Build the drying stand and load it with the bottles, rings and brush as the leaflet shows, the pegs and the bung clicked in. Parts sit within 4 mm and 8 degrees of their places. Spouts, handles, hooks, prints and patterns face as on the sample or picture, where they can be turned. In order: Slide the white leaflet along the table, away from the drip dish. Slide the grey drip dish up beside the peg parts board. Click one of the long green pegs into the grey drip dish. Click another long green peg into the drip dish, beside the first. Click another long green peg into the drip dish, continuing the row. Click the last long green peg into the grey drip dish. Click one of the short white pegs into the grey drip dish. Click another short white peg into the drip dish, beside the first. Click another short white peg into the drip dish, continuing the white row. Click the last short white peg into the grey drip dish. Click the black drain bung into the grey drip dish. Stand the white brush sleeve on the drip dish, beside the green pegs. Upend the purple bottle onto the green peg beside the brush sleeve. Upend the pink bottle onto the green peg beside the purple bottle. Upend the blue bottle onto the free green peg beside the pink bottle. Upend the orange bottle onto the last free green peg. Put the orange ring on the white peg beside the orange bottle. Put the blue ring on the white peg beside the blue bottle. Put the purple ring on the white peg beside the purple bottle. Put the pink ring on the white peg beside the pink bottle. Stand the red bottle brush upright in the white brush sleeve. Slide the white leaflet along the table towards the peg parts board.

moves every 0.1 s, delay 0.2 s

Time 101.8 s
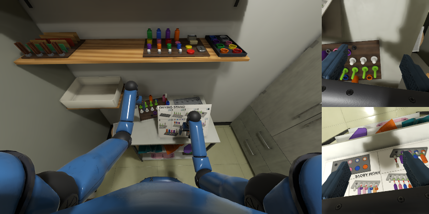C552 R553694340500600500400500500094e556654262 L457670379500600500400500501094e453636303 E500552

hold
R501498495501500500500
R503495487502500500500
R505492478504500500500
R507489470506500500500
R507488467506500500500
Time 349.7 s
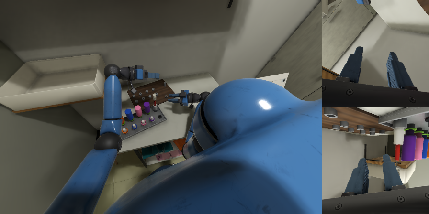C552 R517638378411534529476520405028e544653293 L497596383584537539447550568045e450610288 E462552

L494501494501498498500
L487502489503497496500
L479504483505496494500
L473504478506494493500
L469505475507493491500
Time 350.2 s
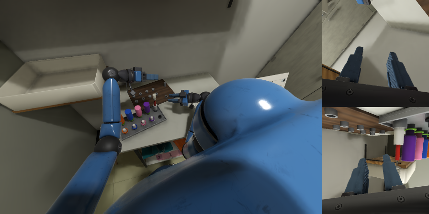C552 R517638378411534529476520405028e544653293 L494597380584534542446550568045e448615285 E462552

L469505475507494491500
L473505477506495492500
L478503481505496493500
L484503486504497494500
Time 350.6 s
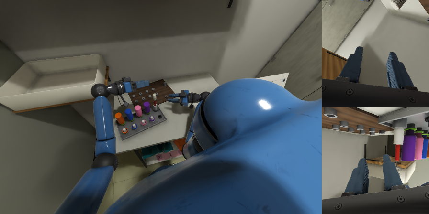C552 R517638378411534529476520405028e544653294 L481599370583519553446549568045e443630272 E462552

L489502491503498496500
L494501496
L498500499
hold
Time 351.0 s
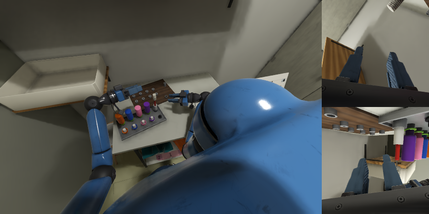C552 R517638378411534529476520405028e544653294 L473600363581508558446550568045e441637263 E462552

hold
hold
R496495504500500500516
R492490509
R490487513
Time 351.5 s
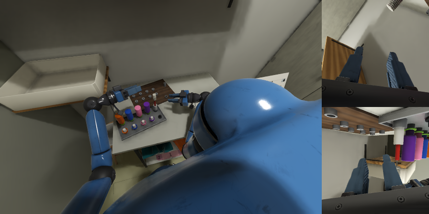C552 R517638378411534529476520405028e544653293 L473600363581507558446550568045e441638262 E462552

R489486515
R490488513
R493491509
R497495504
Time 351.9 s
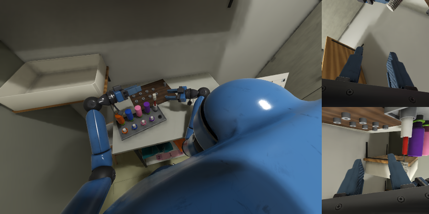C552 R512633383411534529477520405044e545652299 L473600363581508558446550568045e441638262 E462552

hold
hold
hold
hold
R500498500 L500498500
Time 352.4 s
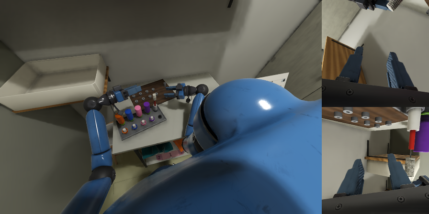C552 R510631386411534529476520405044e545651302 L473600363581508558446550568045e441638262 E462552

R500494500e500495499 L500494499e500495500
R500488500e500488499 L500488499e500488499
R500483499e500482499 L500483500e500482499
R500479499e500480499 L500479500e500479500
R500474500e500479501 L500474499e500478502
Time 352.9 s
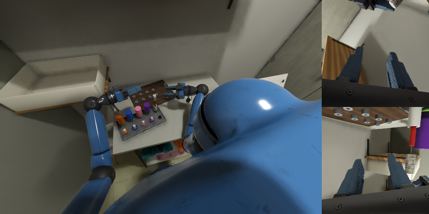C552 R510630386411534529476520405044e545651302 L473600363581508558447550568045e441637262 E462552

R500474500e501479502 L500475499e500478502
R500477500e500480501 L500477500e500479501
R500480500e500480499 L500480500e500480500
R500480500e500480499 L500481500e500480500
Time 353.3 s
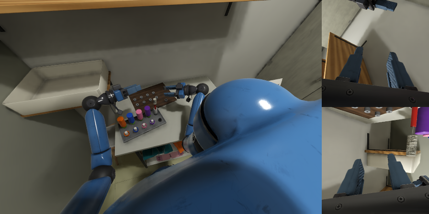C552 R510629386411534529476520405044e545651303 L473599363581508558446550568045e441637263 E462552

R500480500e500480499 L500480500e500480500
R500479500e500480499 L500479500e500480500
R500479500e500480499 L500479500e500480500
R500480500e500480499 L500479500e500480500
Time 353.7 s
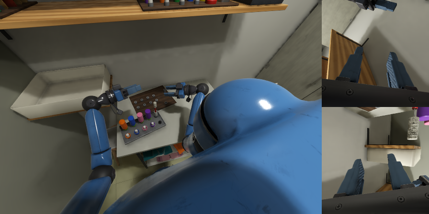C552 R510629386411534529476520405044e545651303 L473599363581508558447550568045e441637263 E462552

R500480499e500480499 L500480499e500480500
R500480499e500480499 L500480499e500480500
R500480500e500480499 L500480500e500480500
R500480500e500480499 L500480500e500480500
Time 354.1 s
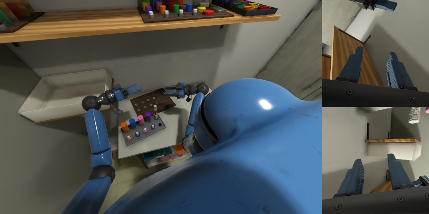C552 R510629386411534529476520405044e545651303 L473599363581508558446550568045e441637263 E462552

R500480500e500480499 L500480500e500480500
R500482500e500480498 L500482500e500481499
R500486500e499481496 L500486500e501482497
R500492500e499489497 L500492499e501489498
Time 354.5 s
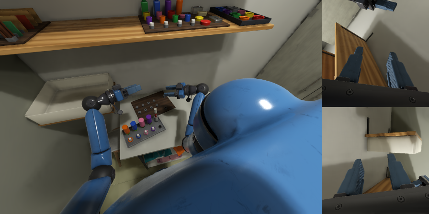C552 R510629386411534529476520405044e545651303 L473599363581508558446550568045e441637263 E462552

hold
L500500500
hold
hold
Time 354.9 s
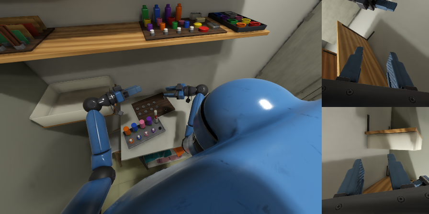C552 R510631386411534529476520405044e544651302 L473601363581508558447550568045e441638262 E462552

hold
R510501500500500496500
R520503502500500492500
R529507508500500488500
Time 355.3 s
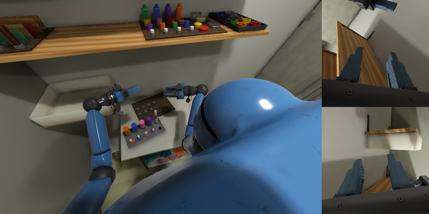C552 R510631386411534529476520405044e545651302 L473601363581508558446550568045e441638262 E462552

R536513514500501484500
R539517520501501482500
R540520523501501482500
R541520525501502482500
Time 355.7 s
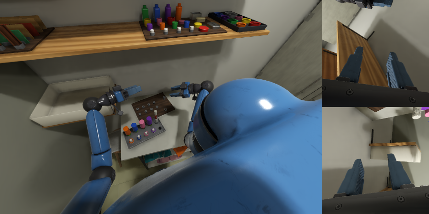C552 R523634389418549530480524405044e549649308 L473601363581507558446550568045e441638262 E462552

R542520525502503481500
R544518523502502481500
R546515521502501481500
R550512518502501481500
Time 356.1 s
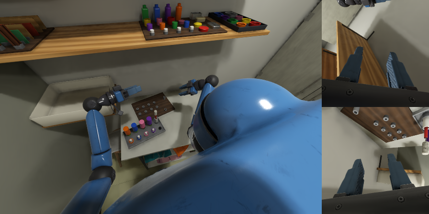C552 R541644400435569533485531406044e554644317 L473601363581508558446550568045e441638262 E462552

R552508514502500481500
R554505510501500481500
R555502507500499482500
R555499505499498482500
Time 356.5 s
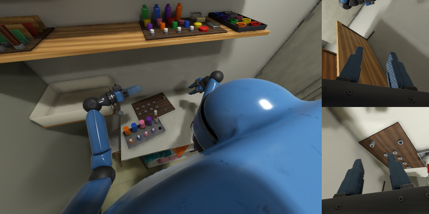C552 R563649408457583535495536407044e559639324 L473601363581508558446550568045e441638262 E462552

R556496503498498481500
R555495501497497481500
R554494499496497482500
R553492498495497482500
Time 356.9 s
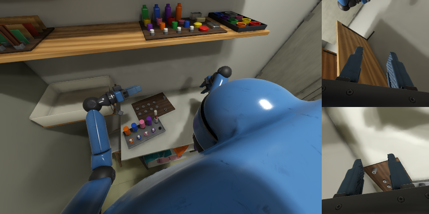C552 R587649410481593532507534406044e566633329 L473601363581508558446550568045e441638262 E462552

R552491497494497482500
R551491496493497483500
R550490496493496483500
R549490495492496483500
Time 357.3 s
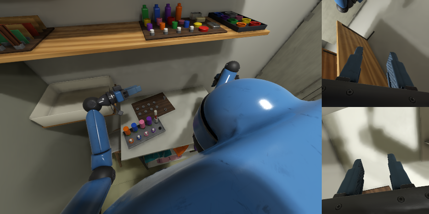C552 R611646410505597524520523405044e572626334 L473601363581508558446550568045e441638262 E462552

R548490494491497483500
R547490492491497484500
R546490491491497484500
R544490490491498484500
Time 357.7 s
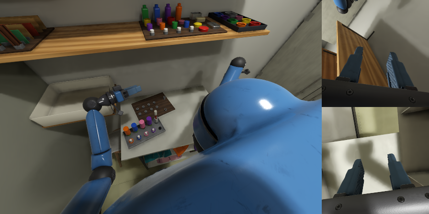C552 R633642407528595513528504404044e577618338 L473601363581508558446550568045e441638262 E462552

R542491489491498484500
R540492486490498484500
R538493484489498484500
R536495483490499485500
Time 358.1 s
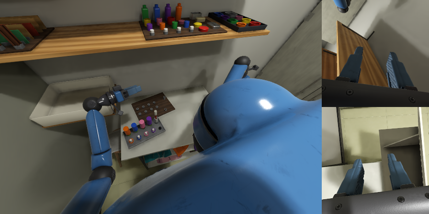C552 R653638403549587501531484406044e581613340 L473601363581508558446550568045e441638262 E462552

R535497481490499485500
R532499480490499486500
R527502481492500488500
R521505485495500491500
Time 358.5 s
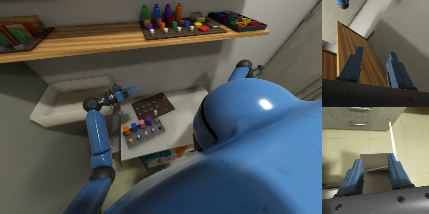C552 R669636395567573488526462411044e584612339 L473601363581508558446550568045e441638262 E462552

R515506490497500495500
R508504495
hold
hold
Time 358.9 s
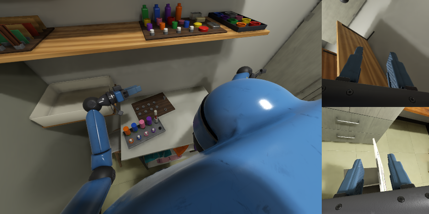C552 R679638388576562482520451415044e585614337 L473601363581508558446550568045e441638262 E462552

hold
R501506496
R504512492500499499500
R508514493
R511512495
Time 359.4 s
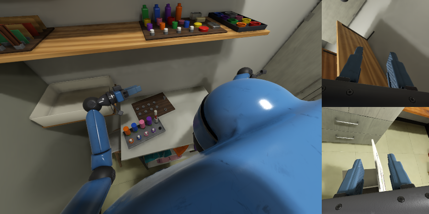C552 R680639387577562482520451415044e585614336 L473601363581507558447550568045e441638262 E462552

R511509497
R509508497
hold
hold
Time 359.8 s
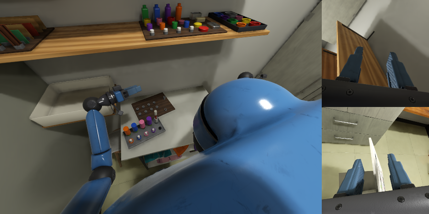C552 R684645385577561483520450416044e587615334 L473600363581508558446550568045e441638262 E462552

R500499500500500500460
R500500500500500500460
R500500500500500500460
hold
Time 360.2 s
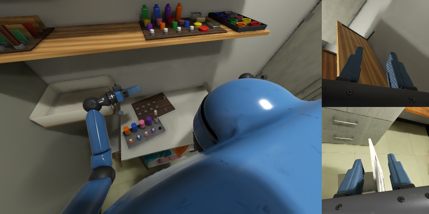C552 R685646384577561483520450416044e588614334 L473601363581508558446550568045e441638262 E462552

R500499500500500500460
R500499500500500500472
hold
hold
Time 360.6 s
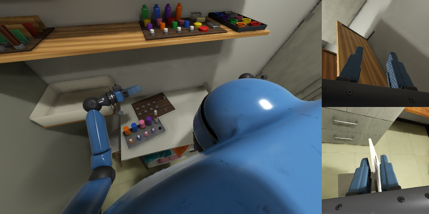C552 R685646384577561483520450416013e588614334 L473601363581508558446550568045e441638262 E462552

R500499500500500500500
hold
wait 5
R491498500
R482498501
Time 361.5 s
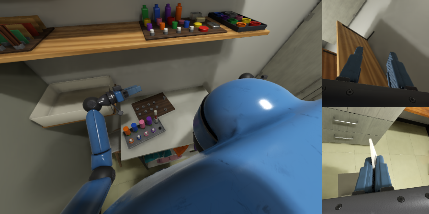C552 R685646385577561483521450416008e588614334 L473601363581508558446550568045e441638262 E462552

R474500501
R470499501
R468499502
R468498502
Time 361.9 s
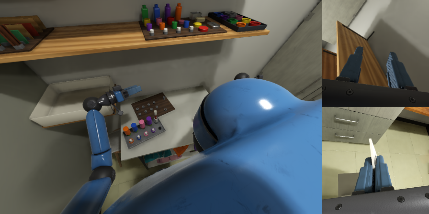C552 R677646385577561483521450416008e583619333 L473601363581508558446550568045e440638262 E462552

R468499501
R469499501
R469499501
R468499502
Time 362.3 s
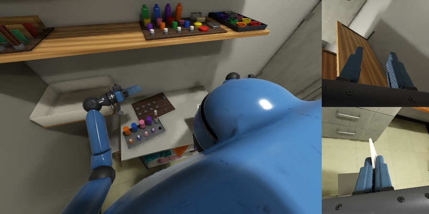C552 R663646386577561483521450416008e575627331 L473601363581508558446550568045e441638262 E462552

R469499502
R470499501
R474499501
R480500501
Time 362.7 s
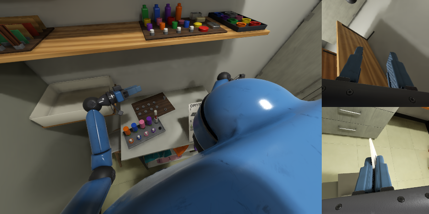C552 R649645387577561483521450416008e567632330 L473601363581508558446550568045e441638262 E462552

R490499500
hold
hold
R492500500
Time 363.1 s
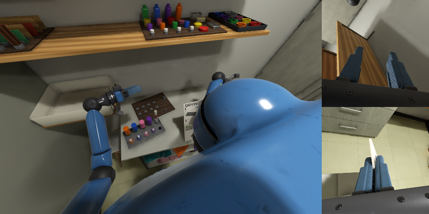C552 R642645387577561483521450416008e563634329 L473601363581508558446550568045e441638262 E462552

R483500501
R476499501
R473499501
R472499501
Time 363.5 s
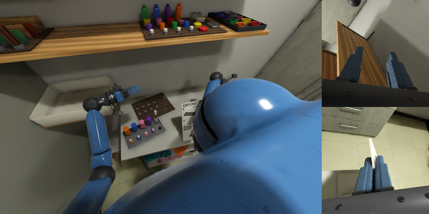C552 R637646388577561483521450416008e561635329 L473601363581508558446550568045e440638262 E462552

R472499501
R473499501
R474500501
R479499501
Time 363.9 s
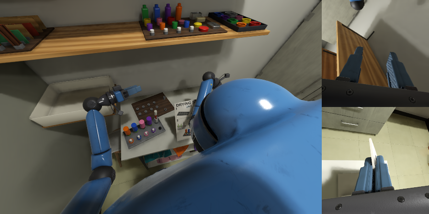C552 R625646388578561483521450416008e556638327 L473601363581508558446550568045e441638262 E462552

R484499501500501501529
R492499500
hold
hold
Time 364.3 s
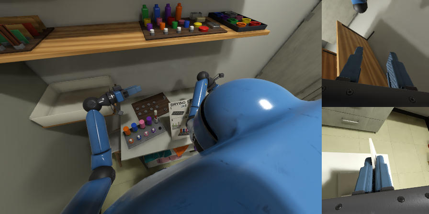C552 R617646389577561483521450416008e552639327 L473601363581508558446550568045e441638262 E462552

hold
hold
hold
hold
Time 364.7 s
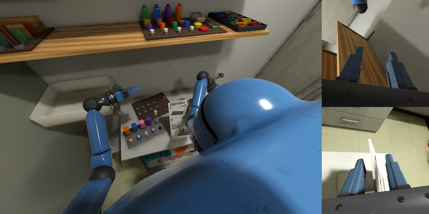C552 R617646389577562482521450416037e552639327 L473601363581508558446550568045e441638262 E462552

hold
hold
hold
R499500500
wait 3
R492493501
R483486503
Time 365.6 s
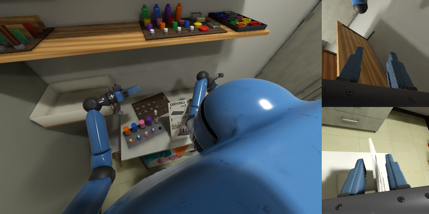C552 R616646389577562482521450416037e551639327 L473601363581508558446550568045e441638262 E462552

R479480504
R479477504
R487475500
R497475494
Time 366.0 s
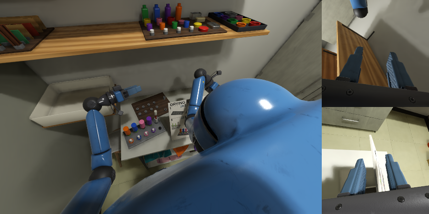C552 R610640390577562483521450416037e549637329 L473601363581508558446550568045e441638262 E462552

R506481486
R512488481
R512491482
R509491487
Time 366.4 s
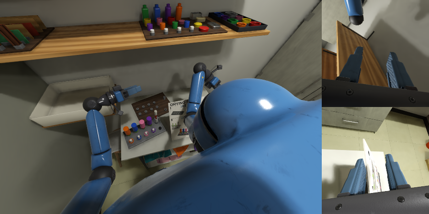C552 R608630388577562483521451416037e549636331 L473601363581507558447550568045e441638262 E462552

R504494493
hold
R500500500
hold
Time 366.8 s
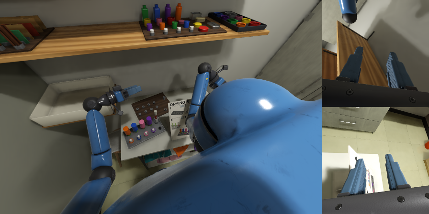C552 R612627382577562483521451416037e551637329 L473600363581508558446550568045e441638262 E462552

hold
hold
hold
hold
